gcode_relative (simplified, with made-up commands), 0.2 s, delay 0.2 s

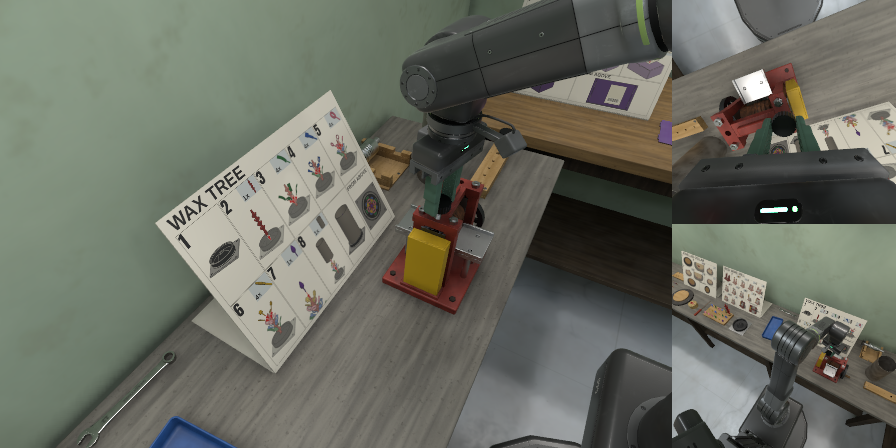R 470 -131 201, 0 0 -100, 24 97 0, 33. Camera 327 355 626, 42 -59 -69, -84 -54 -5

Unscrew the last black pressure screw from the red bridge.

G91 G1 X0.0 Y0.2 Z0.1 A0.0 B0.0 C25.1 S23.7
